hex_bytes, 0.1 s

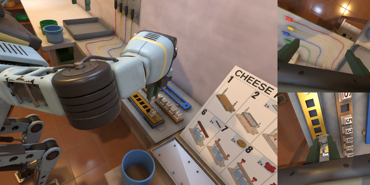R 94 423 485, 0 100 1, 84 0 55, 19. L -250 218 862, 0 100 0, -70 0 71, 110. Base. Camera 506, 6 64 76, 100 -10 0

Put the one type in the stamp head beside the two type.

7E97CE868800800800FFF800800800800800800000800800800
